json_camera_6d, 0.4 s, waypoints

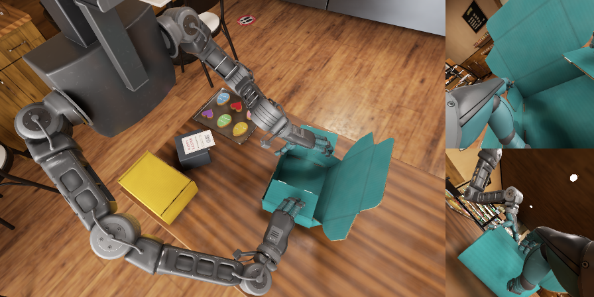R 204 194 768, 64 -13 76, 13 -95 -27, 65, tips 15 7 125, 21 87 125, 4 86 125, -13 87 122. L 271 26 879, 23 57 79, -95 -2 30, 96, tips 15 36 106, 21 -130 107, 4 -133 106, -13 -131 104. Base. Camera 839, -14 -56 -82
{"right": {"position": [0.204, 0.194, 0.768], "rotation": [-0.759, -0.269, 0.593, 0.125, -0.954, -0.273], "gripper": 0.065, "thumb": [0.015, 0.007, 0.125], "index": [0.021, 0.087, 0.125], "middle": [0.004, 0.086, 0.125], "ring": [-0.013, 0.087, 0.122]}, "left": {"position": [0.271, 0.026, 0.879], "rotation": [-0.186, 0.824, -0.535, -0.954, -0.022, 0.297], "gripper": 0.096, "thumb": [0.015, 0.036, 0.106], "index": [0.021, -0.130, 0.107], "middle": [0.004, -0.133, 0.106], "ring": [-0.013, -0.131, 0.104]}, "base": [0.000, 0.000, 0.000]}

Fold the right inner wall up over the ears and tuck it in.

{"right": {"position": [0.204, 0.196, 0.770], "rotation": [-0.759, -0.270, 0.593, 0.131, -0.955, -0.268], "gripper": 0.060, "thumb": [0.015, 0.007, 0.125], "index": [0.022, 0.078, 0.125], "middle": [0.004, 0.086, 0.125], "ring": [-0.012, 0.087, 0.122]}, "left": {"position": [0.259, 0.041, 0.877], "rotation": [0.038, 0.821, -0.570, -0.980, 0.143, 0.141], "gripper": 0.096, "thumb": [0.016, 0.036, 0.107], "index": [0.021, -0.130, 0.107], "middle": [0.004, -0.128, 0.109], "ring": [-0.013, -0.131, 0.104]}, "base": [0.000, 0.000, 0.000]}
